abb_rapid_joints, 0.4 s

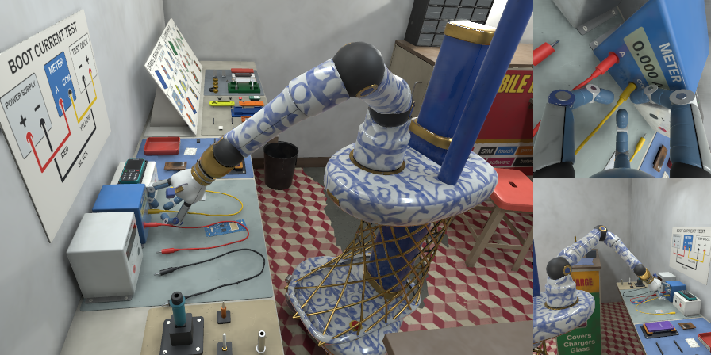R joints -34 57 -47 106 139 19 -37, 675 -74 45, 66 -25 -71, 1 -94 34, 26, tips 0 -21 132, 18 10 133, -18 10 133. Torso joints 520. Base. Camera 742 639 622, -37 -74 -56, -91 42 5
MoveAbsJ [-33.9,57.5,-47.0,106.5,139.3,18.5,-36.8], vmax, fine, tool0;
g_MoveTo 25.9;
Set_thumb [0.0,-21.0,132.3];
Set_index [18.1,10.4,132.7];
Set_middle [-18.2,10.5,132.7];
Set_torso [520.2];
Set_base [0.0,0.0,0.0];

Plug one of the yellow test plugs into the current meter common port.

MoveAbsJ [-34.8,55.9,-47.5,107.9,138.6,18.4,-37.0], vmax, fine, tool0;
g_MoveTo 26.7;
Set_thumb [0.0,-21.3,132.0];
Set_index [18.1,10.0,132.8];
Set_middle [-18.3,10.5,132.7];
Set_base [0.2,-0.1,0.0];
